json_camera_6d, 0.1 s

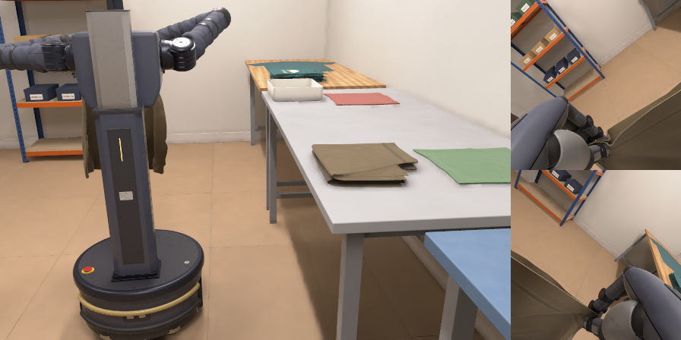R -479 -442 2165, -1 87 49, -14 -48 86, 0, tips 17 39 125, 21 49 125, 8 50 127, -12 46 121, -27 88 110. L -797 -426 2123, -1 87 49, 14 49 -86, 0, tips 19 -40 125, 23 -54 126, 5 -48 126, -13 -47 121, -28 -49 109. Base. Camera 1230, -1 -94 -33
{"right": {"position": [-0.479, -0.442, 2.165], "rotation": [-0.990, 0.062, -0.124, -0.138, -0.484, 0.864], "gripper": 0.000, "thumb": [0.017, 0.039, 0.125], "index": [0.021, 0.049, 0.125], "middle": [0.008, 0.050, 0.127], "ring": [-0.012, 0.046, 0.121], "little": [-0.027, 0.088, 0.110]}, "left": {"position": [-0.797, -0.426, 2.123], "rotation": [0.990, -0.061, 0.129, 0.142, 0.491, -0.860], "gripper": 0.000, "thumb": [0.019, -0.040, 0.125], "index": [0.023, -0.054, 0.126], "middle": [0.005, -0.048, 0.126], "ring": [-0.013, -0.047, 0.121], "little": [-0.028, -0.049, 0.109]}, "base": [0.000, 0.000, 0.000]}

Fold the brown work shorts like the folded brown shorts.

{"right": {"position": [-0.478, -0.443, 2.164], "rotation": [-0.990, 0.061, -0.125, -0.139, -0.485, 0.863], "gripper": 0.000, "thumb": [0.019, 0.072, 0.109], "index": [0.019, 0.030, 0.116], "middle": [0.005, 0.038, 0.120], "ring": [-0.012, 0.047, 0.121], "little": [-0.027, 0.089, 0.110]}, "left": {"position": [-0.797, -0.426, 2.123], "rotation": [0.990, -0.061, 0.129, 0.142, 0.491, -0.859], "gripper": 0.000, "thumb": [0.019, -0.074, 0.109], "index": [0.020, -0.034, 0.118], "middle": [0.005, -0.038, 0.121], "ring": [-0.013, -0.047, 0.121], "little": [-0.028, -0.049, 0.109]}, "base": [0.062, 0.000, 0.001]}
